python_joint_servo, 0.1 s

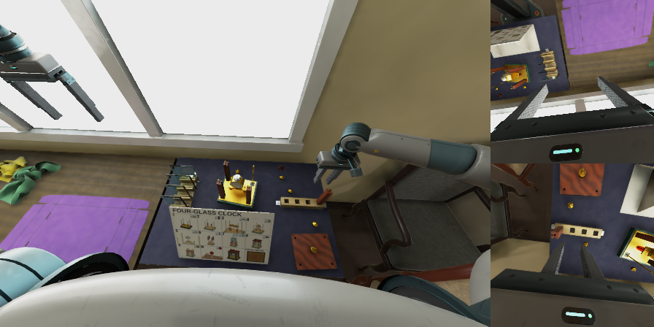R joints 71 57 -91 117 -108 80 63, 502 -301 1019, 0 0 -100, 1 100 0, 42. L joints 131 75 -120 99 101 -98 22, 510 553 1308, 0 0 -100, 0 100 0, 128. Torso joints 920. Base. Camera 128 6 1635, 58 4 -81, 7 -100 0
right.servo_j([1.234, 0.990, -1.587, 2.050, -1.880, 1.392, 1.097])
right.gripper.move(0.042)
left.servo_j([2.281, 1.311, -2.086, 1.722, 1.766, -1.716, 0.381])
left.gripper.move(0.128)
torso.move(0.920)
base.move(0.000, 0.000, 0.000)

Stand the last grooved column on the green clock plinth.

right.servo_j([1.209, 1.089, -1.603, 2.034, -1.889, 1.332, 0.976])
left.servo_j([2.279, 1.310, -2.087, 1.722, 1.765, -1.714, 0.380])
